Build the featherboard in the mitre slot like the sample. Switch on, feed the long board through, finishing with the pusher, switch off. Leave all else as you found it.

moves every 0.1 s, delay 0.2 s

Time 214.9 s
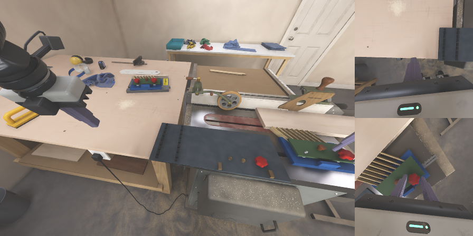C544 R659606307499600500553501415047e640543234 L438573315500595531600499500000e374534262 E500544

R500500501501442499500
R500500500501441500500
R500500500500441500500
R500500500500442500500
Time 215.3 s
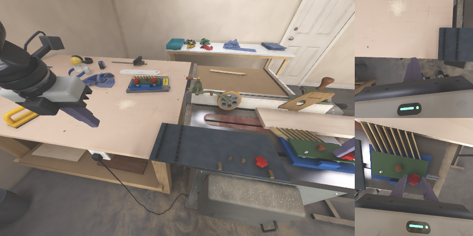C544 R659606307500600500600500499047e640543234 L438573315500595531600499500000e374534262 E500544

R500501500500442500500
R500500500500442499500
R500500500500441499500
R500500500500441500500
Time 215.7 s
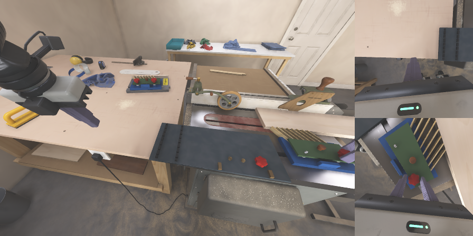C544 R659606307499600500564500577047e640543234 L438573315500595531600499500000e374534262 E500544

R500501500500442500500
R500500500501442500500
R500500500501442500500
R500500500500442500500
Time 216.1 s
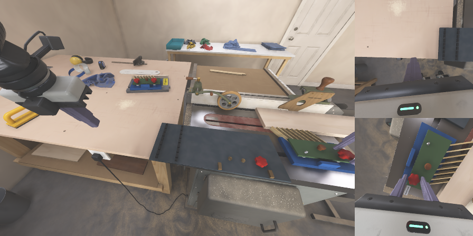C544 R659606307500600500481500598047e640543234 L438573315500595531600499500000e374534262 E500544

R500500500500445500500
R500500500500466500500
R500500500500488500500
hold
